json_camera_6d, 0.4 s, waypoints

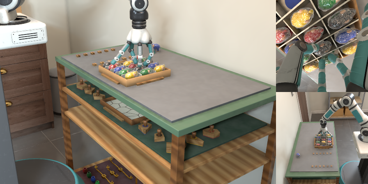R 6 -128 1479, 1 92 38, 63 29 -72, 32, tips 0 -24 147, 113 -36 129, 14 20 147, -14 20 146, -112 -36 130. Base. Camera 522, 0 -92 -38
{"arm": {"position": [0.006, -0.128, 1.479], "rotation": [0.774, -0.249, 0.582, 0.633, 0.293, -0.717], "gripper": 0.032, "thumb": [0.000, -0.024, 0.147], "index": [0.113, -0.036, 0.129], "middle": [0.014, 0.020, 0.147], "ring": [-0.014, 0.020, 0.146], "little": [-0.112, -0.036, 0.130]}, "base": [0.000, 0.000, 0.000]}

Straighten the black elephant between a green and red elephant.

{"arm": {"position": [0.006, -0.116, 1.483], "rotation": [0.818, -0.225, 0.529, 0.575, 0.310, -0.757], "gripper": 0.032, "thumb": [0.000, -0.024, 0.147], "index": [0.112, -0.036, 0.130], "middle": [0.014, 0.020, 0.147], "ring": [-0.014, 0.020, 0.146], "little": [-0.114, -0.037, 0.128]}, "base": [0.000, 0.000, 0.000]}
